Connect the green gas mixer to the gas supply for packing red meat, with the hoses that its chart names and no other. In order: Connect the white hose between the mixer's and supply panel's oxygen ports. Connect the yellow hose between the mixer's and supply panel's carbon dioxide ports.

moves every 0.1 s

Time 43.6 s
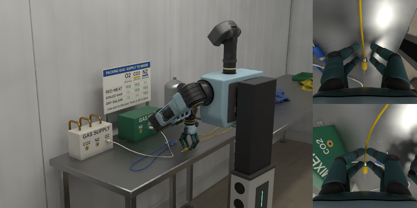C515 R523681818475595516563529428002t518493629i519511629m481512631r481489630e613622817 L545704776500600500580500440022t518519631i519481631m481480631r481520631e503646712

L500507499
hold
hold
L500506499t500499500i500501500m500501500r500500501
Lt500496500i500504500m500504500r500496500
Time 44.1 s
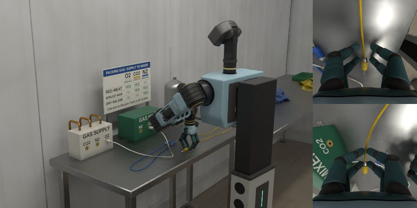C515 R523681818475595516563529428002t518493629i519511629m481512631r481489630e613622817 L544704776500600500580500441021t518519631i519481631m481481631r481519631e503646712

hold
Lt500496500i500504500m500504500
Lt500496500i500504500m500504500r500496500
Lt500496500i500504500m500504500r500496500
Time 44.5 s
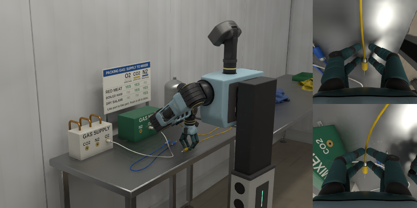C515 R523681818475595516563529428002t518493629i519511629m481512631r481489630e613622817 L545704777500600500580500440013t518515631i519485631m481484631r481516631e503646712

Lt500496500i500504500r500501500
Lt500496500i500504500m500504500
Lt500496500i500504500
L500506498t500496501i500501501m500501501
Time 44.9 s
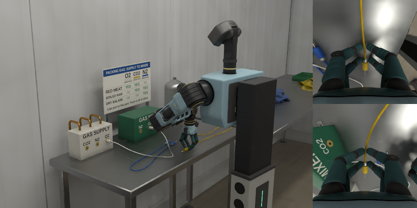C515 R523681818475595516563529428002t518493629i519511629m481512631r481489630e613622817 L544704777500600500580500440006t518510631i519488631m481486631r481516630e503646712

Lt500496501i500498501m500498501
Lt500496500i500498500
Lt500495500m500499500
Lt500495500
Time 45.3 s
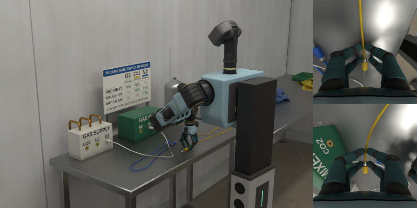C515 R523681818475595516563529428002t518493629i519511629m481512631r481489630e613622817 L545704776500600500580500440003t518506631i519486631m481484631r481517631e503646712

Lt500495500
Lt500495500
Lt500494497i500510497m500509497r500492498
Lt500485491i500525488m500524489r500477490
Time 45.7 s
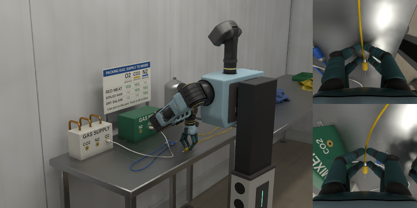C515 R524681818475595516563529428002t518493629i519511629m481512631r481489630e613622817 L545704776501600501580500440002t518504631i519486631m481488630r481514630e503646712

Lt500477484i500537477m500534479r500466480
L498505499t500475484i500537476m500532479r500468479
L498502499
R501500499500502500500 L497496497e496495501
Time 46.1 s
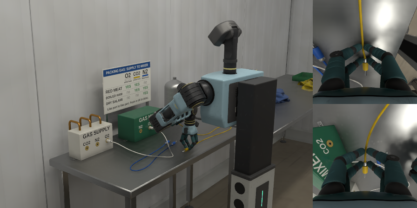C515 R523681818475595516563529428002t518493629i519511629m481512631r481489630e613622817 L545704777501600500580499440001t518504631i519486630m481490629r481511629e503646712

R503499498499506501500 L494487495500502501500
R508499497498512502500 L489475491500505502500
R513498495496518503500e511499502 L483463487501508502500
R518497493494525504500 L476458481501512502500
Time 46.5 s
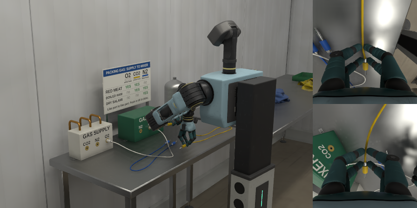C515 R526681818475595517552528419002t518493629i519511629m481512631r481489630e615622818 L541696774499600501577501436001t518504631i519486630m481490629r481511629e499643711

R522497492493531505500 L466458475501516503500
R524498492492535506500t500511495i500483492m500479489r500520490 L456464468501521504500
R525498492492537507500t500514493i500480489m500475486r500524487 L447472462501526506500
R525497492492537507500t500516492i500476487m500472484r500527485 L440480457501530507500
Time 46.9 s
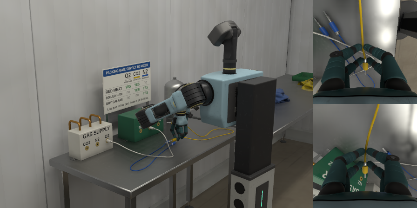C515 R533680816475595518515522404002t518493629i519511629m481512631r481490630e622623818 L527685764495600504559506420001t518504631i519486630m481490629r481511629e488638702

R525497492491538507500t500518490i500473484m500469481r500530482 L434487452501533507500e460473438
R525497492491538507500t500520488i500470481m500466477r500533478 L431491450501535508500e464470429
R525497492491538507500t500521487i500469480m500465476r500534477 L429494448501536508500
R525498492492537507500 L429494448500536509500
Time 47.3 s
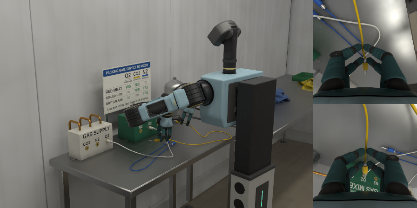C515 R541679813475595519473512405001t518493629i519510629m481512631r481490630e629624818 L505682749489599509524511404001t518504631i519486630m481490629r481511629e476629680

R525498492492536507500 L429495448499536509500
R522498493493532506500 L429495448498536510500
R519498494494527505500 L430494449498536511500
R513498496496519504500 L430494449498536512500
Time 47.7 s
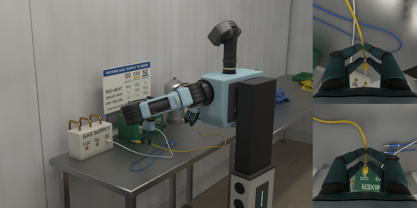C515 R548679812475595521441502419001t518493629i519510629m481512631r481490630e636624817 L482681733484598514484511402001t518504631i519486630m481490629r481511629e474619654

R509499497497512502500 L430494449498536512500
Rt500516492i500477487m500472484r500526485 L432495451497534512500
Rt500510495i500485493m500480490r500518491 L437495455497531511500
R501500500500501500500t500508496i500487494m500483492r500516493 L448496462498526510500
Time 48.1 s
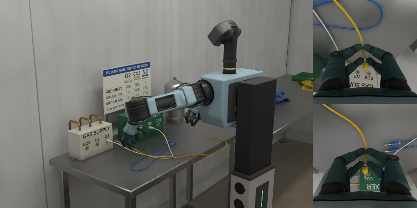C515 R550679811476595521435500424002t518493629i519511629m481512631r481490630e638624816 L460679717478596519448505415001t518504631i519486630m481490629r481511629e481609635

R501500500t500509496 L460496470498521508500
L474497480499514506500
L487498489
Rm500482492
